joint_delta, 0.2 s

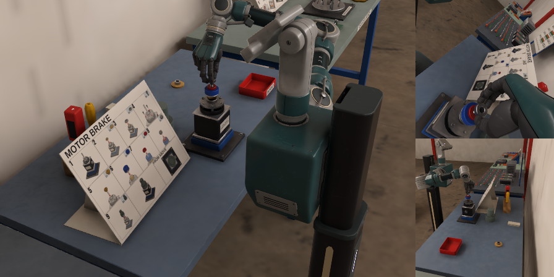R joints 124 76 -109 94 134 -92 -71, 431 -317 1011, 1 1 -100, -5 100 1, 19, tips 15 29 124, 24 63 126, 7 63 125, -10 43 56, -22 42 51. Torso joints 581. Base. Camera -279 973 1803, 40 -71 -57, -88 -48 -2

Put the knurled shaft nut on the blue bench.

R505497506494503490506485t501511497i498491497m500495498r500500500l501499501 B500500500
